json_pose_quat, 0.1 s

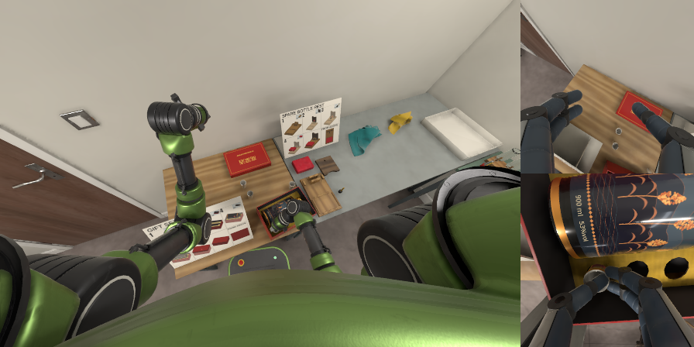R 269 -128 848, 0 0 -100, 34 -94 0, 0, tips 0 -7 144, 12 5 146, -12 6 146. L 576 178 1297, 45 35 -82, 61 -80 0, 70, tips 0 44 145, 12 -43 146, -12 -42 147. Base. Camera 97 -9 1783, 47 -6 -88, -13 -99 0
{"right": {"position": [0.269, -0.128, 0.848], "rotation": [0.001, -0.985, -0.171, -0.001], "gripper": 0.000, "thumb": [0.000, -0.007, 0.144], "index": [0.012, 0.005, 0.146], "middle": [-0.012, 0.006, 0.146]}, "left": {"position": [0.576, 0.178, 1.297], "rotation": [0.096, -0.904, -0.305, -0.283], "gripper": 0.070, "thumb": [0.000, 0.044, 0.145], "index": [0.012, -0.043, 0.146], "middle": [-0.012, -0.042, 0.147]}, "base": [0.000, 0.000, 0.000]}

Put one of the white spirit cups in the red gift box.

{"right": {"position": [0.269, -0.128, 0.846], "gripper": 0.001, "thumb": [0.000, -0.010, 0.144], "index": [0.012, 0.008, 0.146], "middle": [-0.012, 0.008, 0.146]}, "left": {"middle": [-0.012, -0.043, 0.147]}, "base": [0.000, 0.000, 0.001]}
